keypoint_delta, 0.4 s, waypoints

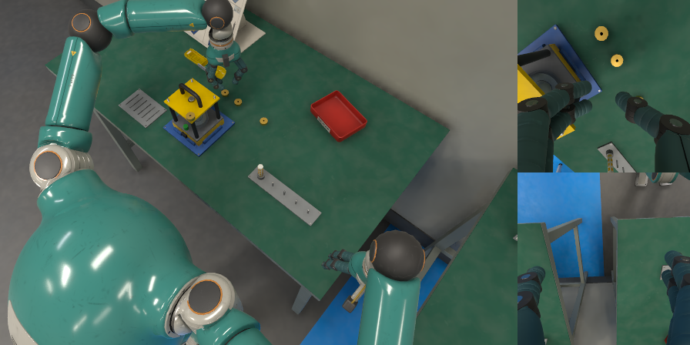R 184 764 138, 0 100 1, -76 -1 65, 126, tips 0 -75 146, 12 74 147, -12 74 147. L -109 829 719, 0 100 0, 97 0 24, 25, tips 0 22 146, 12 -21 147, -12 -20 146. Base. Camera 968, -2 89 46, 100 2 0

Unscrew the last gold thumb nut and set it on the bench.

Ri500500500 L481467475504500480494500521t500500500i500500500m500500500 B500500500
